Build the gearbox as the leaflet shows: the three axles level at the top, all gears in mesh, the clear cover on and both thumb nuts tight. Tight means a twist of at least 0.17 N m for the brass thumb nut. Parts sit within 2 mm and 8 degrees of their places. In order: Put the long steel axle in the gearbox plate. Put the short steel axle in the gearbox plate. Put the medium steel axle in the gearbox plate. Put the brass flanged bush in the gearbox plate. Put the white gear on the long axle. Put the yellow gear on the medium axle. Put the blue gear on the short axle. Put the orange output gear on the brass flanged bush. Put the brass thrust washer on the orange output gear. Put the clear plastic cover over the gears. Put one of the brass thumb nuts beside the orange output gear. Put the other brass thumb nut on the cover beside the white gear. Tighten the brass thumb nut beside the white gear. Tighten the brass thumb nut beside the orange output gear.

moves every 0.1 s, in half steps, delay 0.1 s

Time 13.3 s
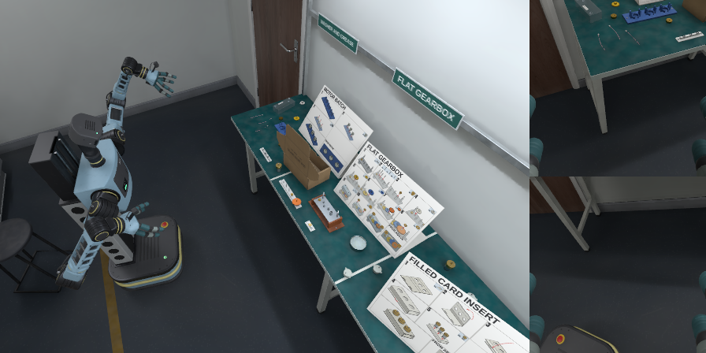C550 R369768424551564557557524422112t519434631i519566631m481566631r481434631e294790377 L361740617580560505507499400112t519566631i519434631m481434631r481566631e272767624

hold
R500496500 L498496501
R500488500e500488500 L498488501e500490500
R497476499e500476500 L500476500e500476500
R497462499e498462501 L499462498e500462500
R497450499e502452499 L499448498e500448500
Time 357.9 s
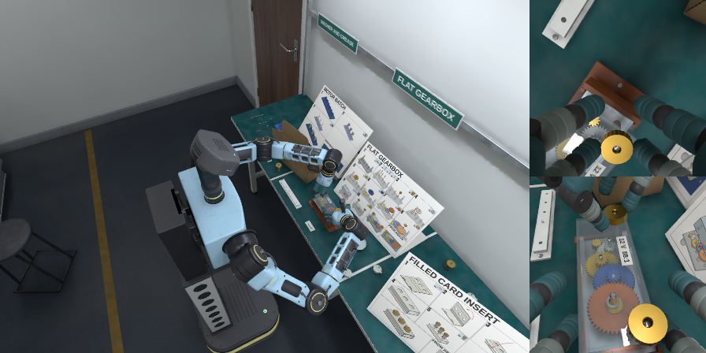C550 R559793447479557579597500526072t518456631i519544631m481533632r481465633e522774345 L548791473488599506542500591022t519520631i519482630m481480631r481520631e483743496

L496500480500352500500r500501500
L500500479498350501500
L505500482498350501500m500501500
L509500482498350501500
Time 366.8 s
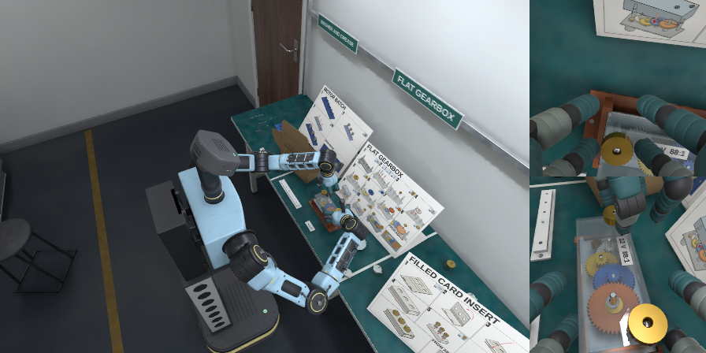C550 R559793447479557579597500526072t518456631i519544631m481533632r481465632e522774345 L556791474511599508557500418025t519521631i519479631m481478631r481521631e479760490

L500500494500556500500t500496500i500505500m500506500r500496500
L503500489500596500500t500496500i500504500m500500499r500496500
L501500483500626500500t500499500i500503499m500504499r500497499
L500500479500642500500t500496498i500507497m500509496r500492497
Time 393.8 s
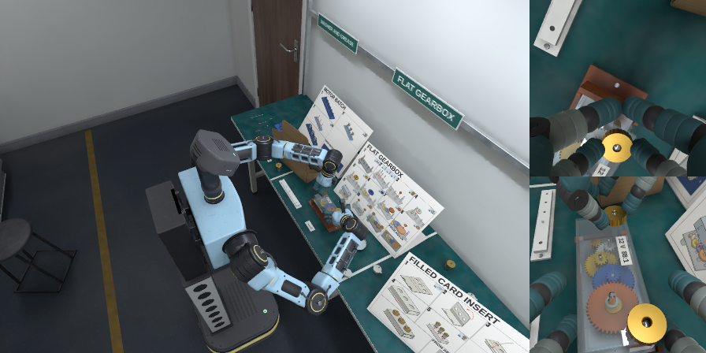C550 R559793447479557579597500526072t518456631i519544631m481533632r481464632e522774345 L549791474489599509564500577003t519512628i519493626m481483631r481518631e483742496

Lt500484493i500521489m500529486r500472486
Lt500476487i500532479m500539476r500462476
Lt500482489i500526482
Lt500489494i500516490m500534481r500468481
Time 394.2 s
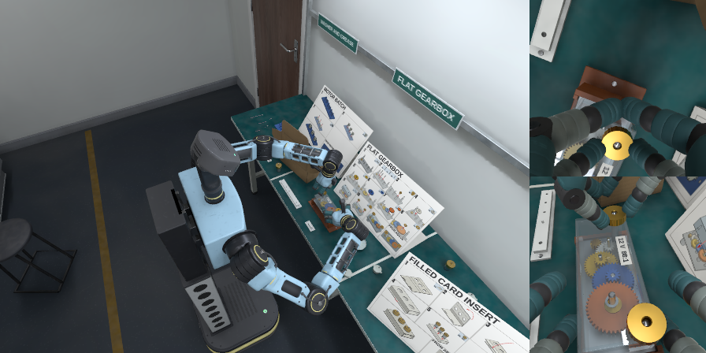C550 R559793447479557579597500526072t518456631i519544631m481533632r481464632e522774345 L549791474490599509570500572000t519508627i519497624m481484631r481516631e483742496

Lt500496498i500507496m500525488r500476488
Lt500502501i500499501m500516493r500485494
Lt500508503i500489504m500507498r500495498
Lt500509504i500487505m500504499r500497499
Lt500503501i500495502m500510497r500492497
Lt500489495i500514493m500525488r500476489
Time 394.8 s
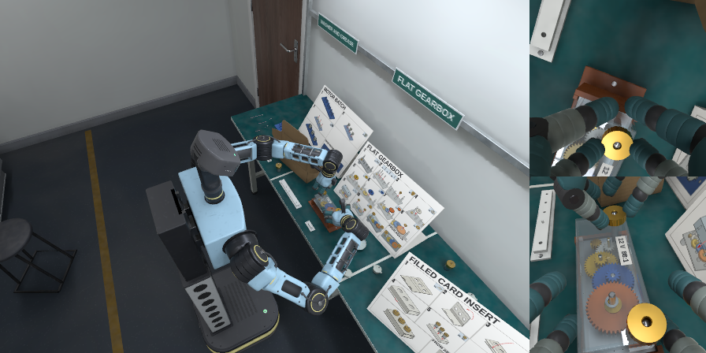C550 R559793447479557579597500526072t518456631i519544631m481533632r481464632e522774345 L549791474490599509570500572008t519514629i519490627m481483631r481517631e483742496

Lt500478488i500530481m500537477r500464478
Lt500480489i500528481m500539475r500463476
L493500504500494500500t500488493i500519487m500535479r500466480
L493498504500490500500t500499500i500504498m500521491r500481491
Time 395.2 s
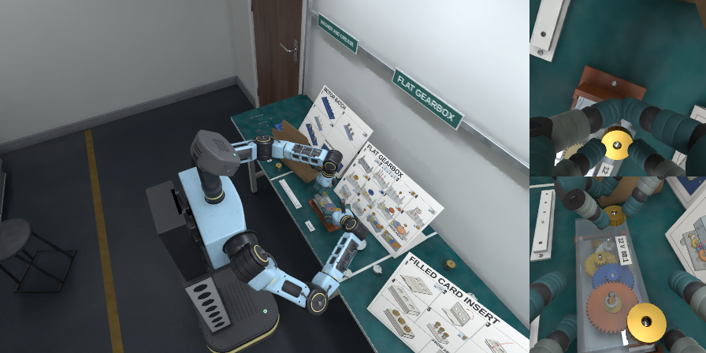C550 R559793447479557579597500526072t518456631i519544631m481533632r481464632e522774345 L549791474490599509570500572000t519507626i519498624m481484630r481515630e483742496

L490498501500464500500t500512504i500485505m500502499r500499499
L489498497500426500500t500517505i500478507m500495501r500506501
L487498492500392500500
L489498485500370500500t500507502m500496501r500505501
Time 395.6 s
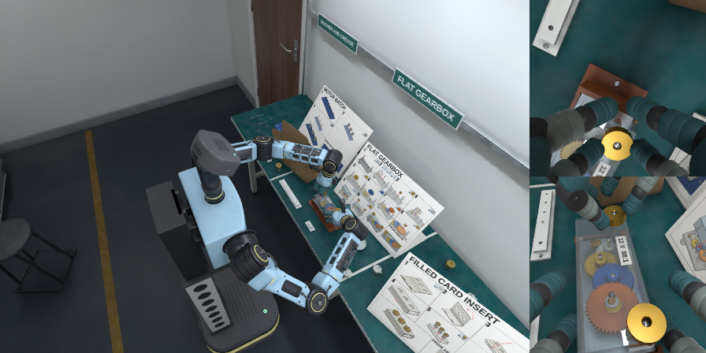C550 R559793447479557579597500526072t518456631i519544631m481533632r481464632e522774345 L549791474489599508558500581012t519517629i519488628m481482631r481518631e483742496

L494498481500362500500i500496501m500497500r500502500e500512494
L498500480500358500500t500499500m500499500e499512496
L500500481500358500500i500501500r500499500
L505500482500358500500t500498500m500501500
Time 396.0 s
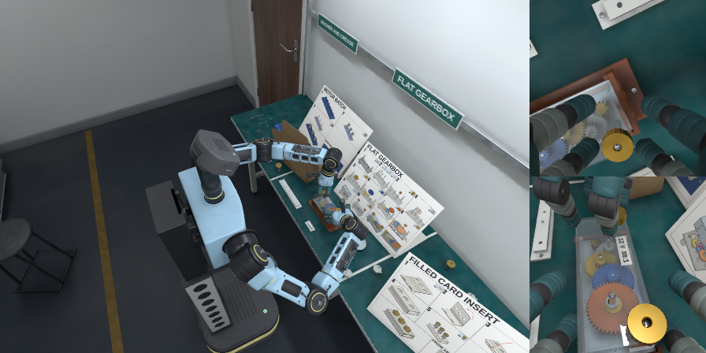C550 R559793447479557579597500526072t518456631i519544631m481533632r481465632e522774345 L548791471487599499491500600031t519524631i519477631m481478631r481522631e482745496

L504500486498380501500
L503498491498422501500i500501500
L501498496498460501500
Lt500499500i500501500
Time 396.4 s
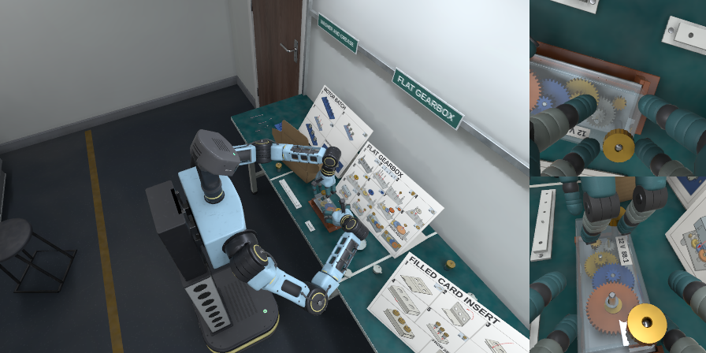C550 R559793447479557579597500526072t518456631i519544631m481533632r481465632e522774345 L549791469490599491432500573028t519522631i519478631m481479631r481521631e482748496

hold
hold
hold
L496500501t500494500i500510501m500506500r500495500
L496502501500502500500
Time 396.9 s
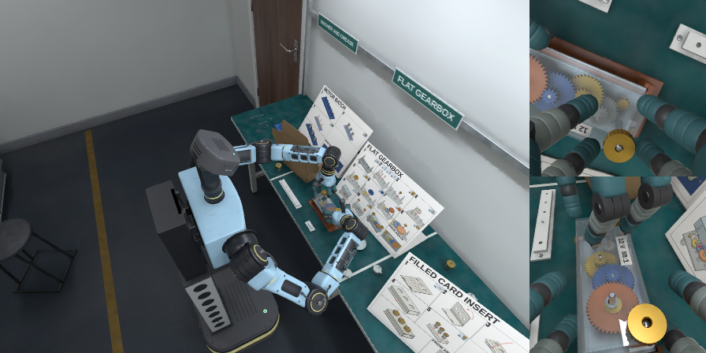C550 R559793447479557579597500526072t518456631i519544631m481533632r481465632e522774345 L549791468490599490427500568026t519521631i519479631m481479631r481521631e481748496

Lt500494500i500505500r500499500
Lt500499499i500502499m500502499r500498499
Lt500494497i500510495m500512495r500487495
Lt500486493i500523488m500525488r500474488
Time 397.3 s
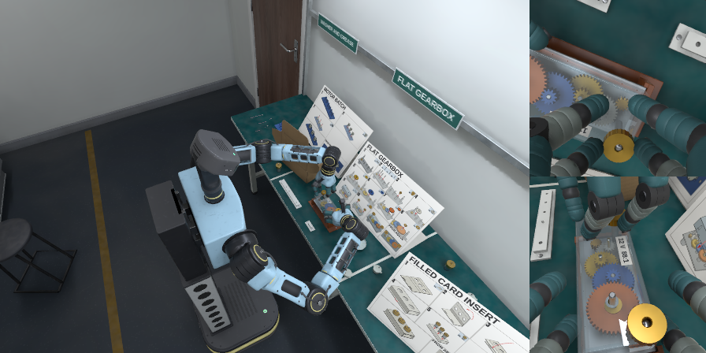C550 R559793447479557579597500526072t518456631i519544631m481533632r481465632e522774345 L549791468491599490427500569012t519515631i519486631m481482631r481520631e481748496

Lt500478488i500532479m500536479r500463479
Lt500481489i500527481m500538476r500461476
Lt500489494i500517489m500531483r500468483
Lt500495498i500508496m500523490r500477490
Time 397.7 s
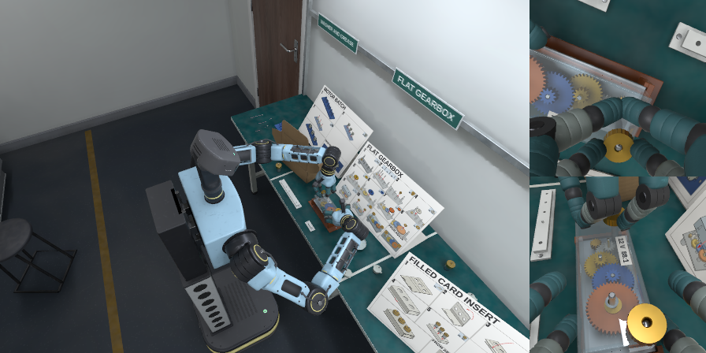C550 R559793447479557579597500526072t518456631i519544631m481533632r481465632e522774345 L549791469490599490427500569000t519508627i519497626m481484630r481517631e481748496

Lt500502501i500499500m500513495r500486495
Lt500508503i500490504m500504499r500495499
Lr500495499
Lt500505502
Lt500491496i500512494m500521491r500479491
Lt500480490i500527483m500534481r500465481
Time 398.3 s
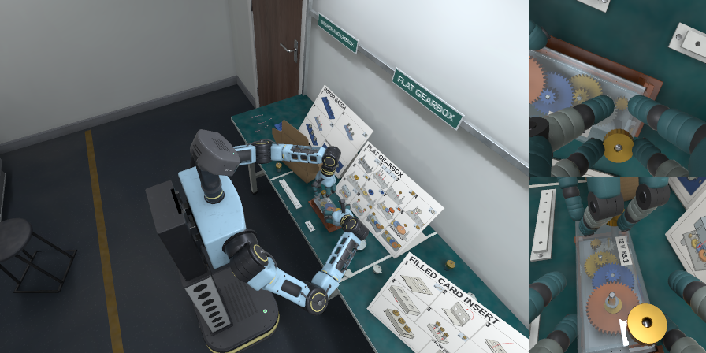C550 R559793447479557579597500526072t518456631i519544631m481533632r481465632e522774345 L549791468490599490427500569010t519515630i519489629m481482631r481519631e481748496

Lt500478487i500531478m500539475r500461475
Lt500487493i500519487m500534480r500465480
Lt500494497i500510494m500526487r500473487
L493500498500512500500t500501500i500501499m500517493r500483493
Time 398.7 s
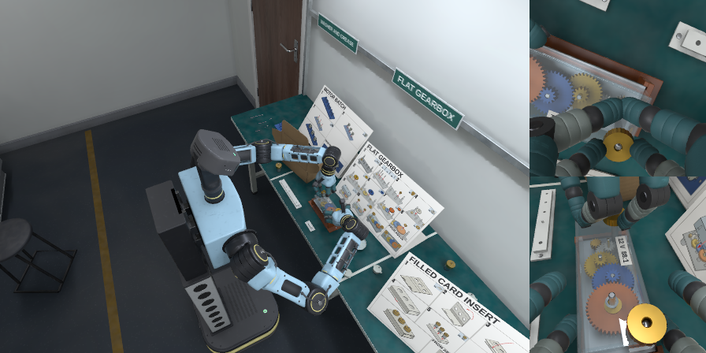C550 R559793447479558579597500526072t518456631i519544631m481533632r481464632e522774345 L549791469490599490427500569000t519508627i519497625m481484630r481517631e481748496

L492500500500530500500t500507503i500492503m500508498r500492498
L490500503500548500500t500508503i500489504m500504499r500496499
L491500505500558500500
L492500507500562500500t500493497i500508496m500519492r500481492
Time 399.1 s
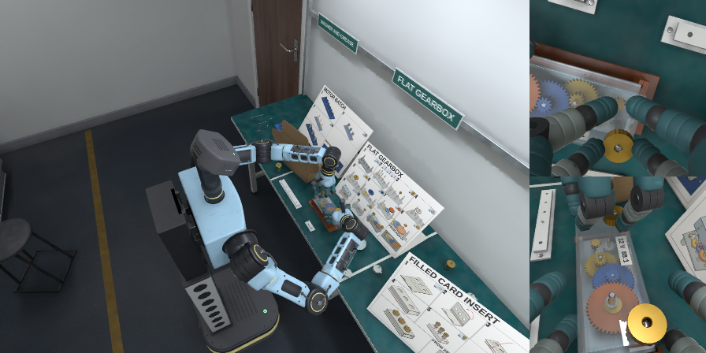C550 R559793447479557579597500526072t518456631i519544631m481533632r481465632e522774345 L548791469489599492439500579008t519515630i519490628m481483631r481518631e482747496

L492500509500564500500t500481491i500525485m500532483r500467482
L494500508500554500500t500477488i500531479m500538476r500461476
L495500506500536500500t500485491i500522484r500462476
Lt500491495i500514491m500530483r500469483
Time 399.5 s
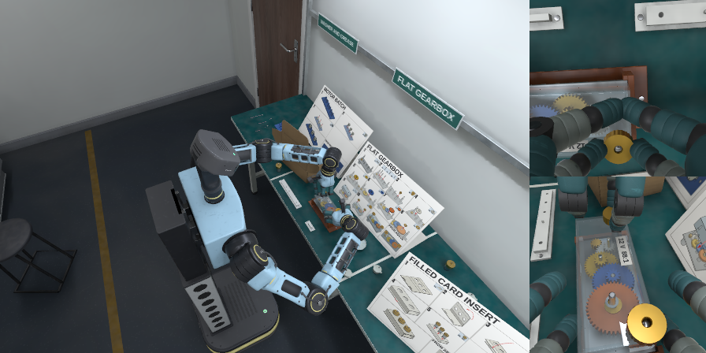C550 R559793447479557579597500526072t518456631i519544631m481533632r481465632e522774345 L548791470487599495467500594000t519507627i519498624m481485630r481517631e482746496

Lt500497499i500506497m500522490r500477490
Lt500504502i500497502m500513496r500486495
Lt500509504i500488505m500504499r500496499
Lt500508503m500504499
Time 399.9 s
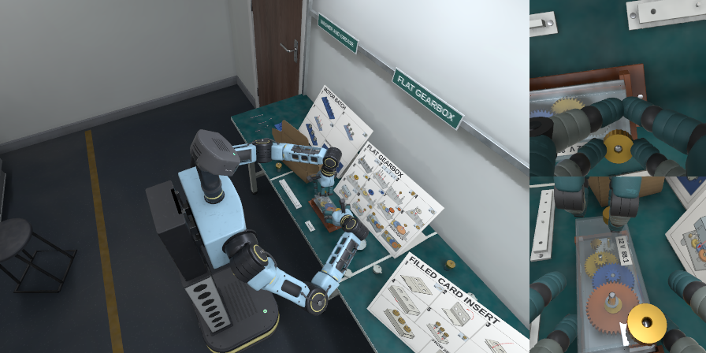C550 R559793447479557579597500526072t518456631i519544631m481533632r481465632e522774345 L548791470487599496471500596000t519510628i519496626m481484631r481518631e482746495

Lt500500499i500499500m500512496r500487495
Lt500486493i500519489m500527487r500472486
Lt500477487i500532478m500538476r500461475
Lt500481490i500526482
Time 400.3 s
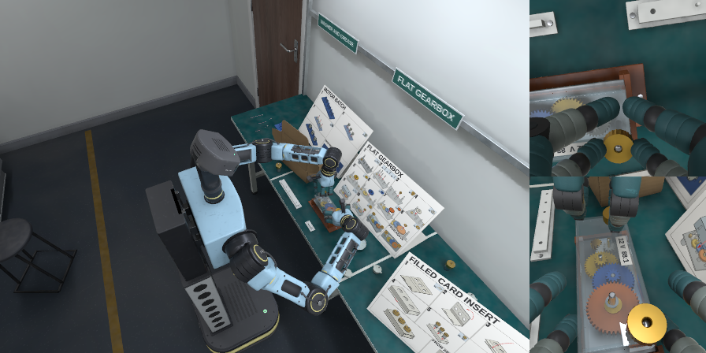C550 R559793447479557579597500526072t518456631i519544631m481533632r481465632e522774345 L548791470487599496471500596000t519508626i519497625m481484631r481517631e482746496

Lt500489494i500516490m500532481r500467481
Lt500495498i500507496m500524488r500475488
Lt500502501i500498501m500515494r500484494
Lt500508504i500489505m500505499r500494499
L496500501500508500500t500509504i500488505m500504499r500495499
L497500503500524500500t500505502i500493503m500506498r500493498
L496500508501542502500t500490496i500513494m500521491r500477490
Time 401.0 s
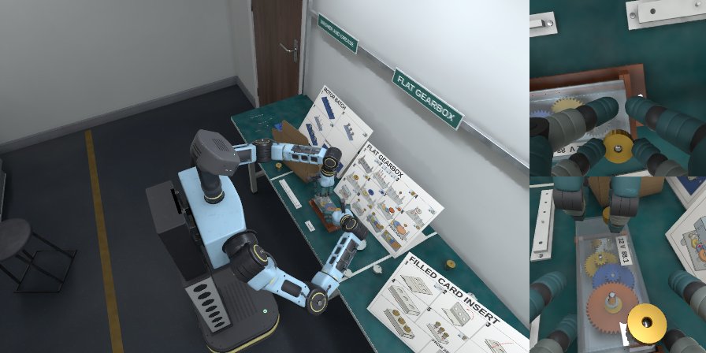C550 R559793447479557579597500526072t518456631i519544631m481533632r481465632e522774345 L548791470487599496472500596008t519514630i519490628m481483631r481518631e482746496

L497500509501556502500t500479489i500528482m500534480r500465479
L497500509500562500500t500478488i500530479m500538476r500461475
L495500510500566500500t500486492i500521486m500537477r500463477
L492500509500560500500t500492496i500512493m500529485r500471485
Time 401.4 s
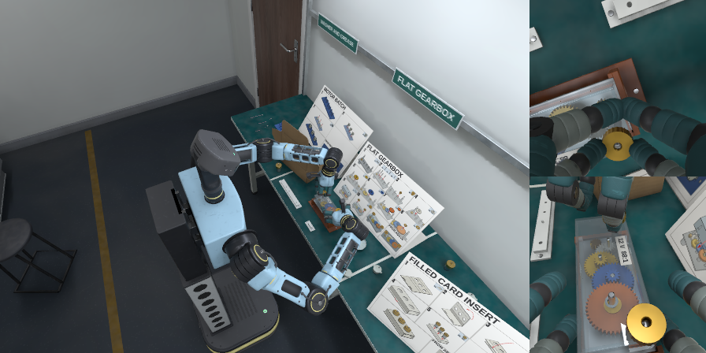C550 R559793447479557579597501526072t518456631i519544631m481532632r481464632e522774345 L548791471486599499496500600000t519508626i519498624m481484630r481516630e483745495

L492500507502542499500t500498499i500504498m500520491r500480491
Lt500505502i500495502m500511496r500490496
Lt500509504i500488505m500503500r500497500
L491500505501506502500t500508503m500504499r500496499
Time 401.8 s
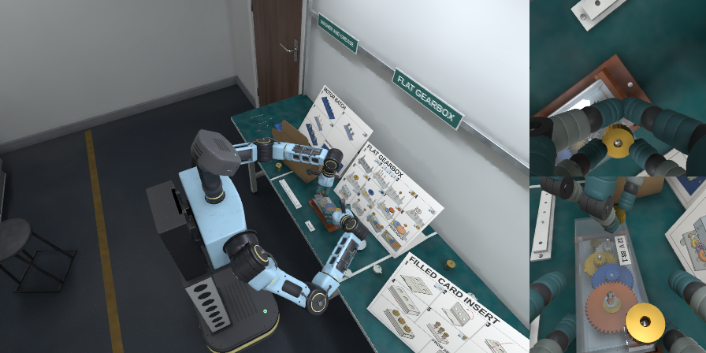C550 R559793447479557579597500526072t518456631i519544631m481532632r481464632e522774345 L549791472487599503522500598000t519510627i519497625m481484630r481517630e483744495

Lt500498500i500501500m500514495r500486495
Lt500485493i500520489m500529486r500471486
Lt500476487i500532479m500539476r500462476
Lt500482489i500525482
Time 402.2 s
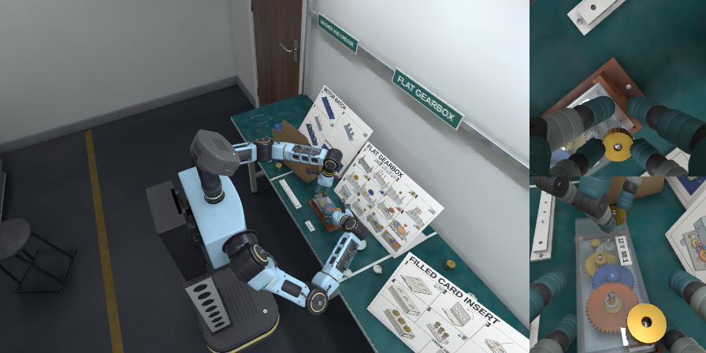C550 R559793447479557579597500526072t518456631i519544631m481532632r481464632e522774345 L548791472487599503524500597000t519510628i519494626m481483631r481517631e483744495

L494500502500498500500t500489494i500516490m500533481r500468482
Lt500496498i500507496m500524488r500476488
Lt500502501i500498501m500515494r500485494
Lt500508503i500489504m500505498r500495498
Lt500508504i500488505m500504499r500496499
Lt500505502i500493503m500506498r500494498
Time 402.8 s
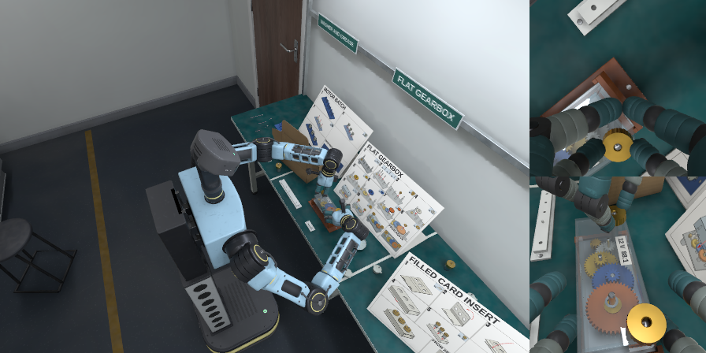C550 R559793447479557579597500526072t518456631i519544631m481532632r481464632e522774345 L548791472487599503524500597004t519513629i519493626m481483631r481517631e483744495

Lt500490496i500512494m500522491r500479491
Lt500479489i500528483m500535480r500466480
Lt500478488i500530480m500538476r500462476
Lt500487493i500519488m500535479r500465480
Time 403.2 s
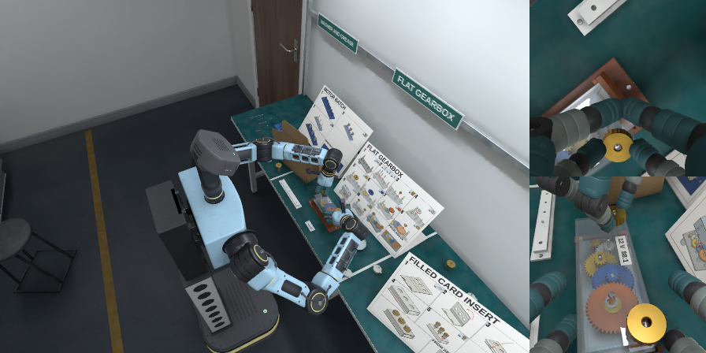C550 R559793447479557579597500526072t518456631i519544631m481532632r481464632e522774345 L548791472487599503524500597000t519508627i519497624m481484631r481516630e483744495

Lt500494497i500510494m500527486r500473487
Lt500501500i500501499m500518492r500482492
Lt500507502i500492503m500509497r500492497
Lt500509504i500488505m500504499r500496499
Lt500505503i500492504m500508498r500493498
Lt500491496i500511494m500523489r500477490
